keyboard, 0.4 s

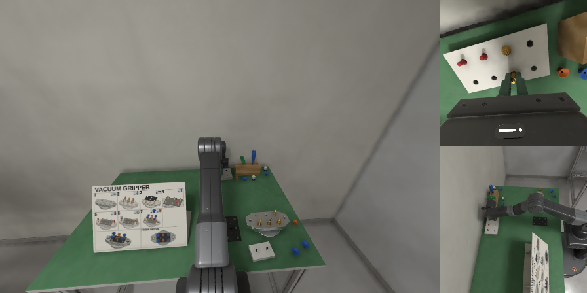R 5 703 856, 0 100 0, 100 0 -8, 11. Base. Camera 1601, 0 49 87, 100 0 0

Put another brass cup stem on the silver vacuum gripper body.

> d16 r33 s24 x10
